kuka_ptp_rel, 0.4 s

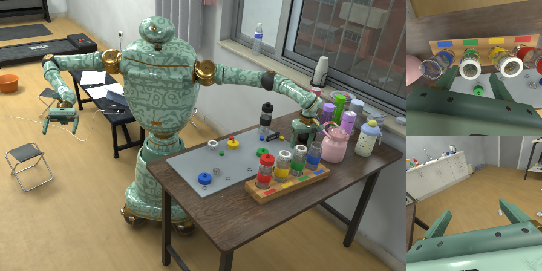R joints 71 83 -76 129 12 -36 -88, 558 -311 976, 92 25 -30, 26 -97 -1, 110. L joints 63 92 -47 62 128 -116 34, 350 722 949, 1 0 -100, 42 -91 0, 72. Torso joints 245. Base. Camera 1776 475 1840, -84 -11 -54, -17 98 6

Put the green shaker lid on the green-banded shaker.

L: PTP_REL {A1 0.53, A2 0.01, A3 0.88, A4 0.11, A5 0.34, A6 -1.85, A7 1.08}
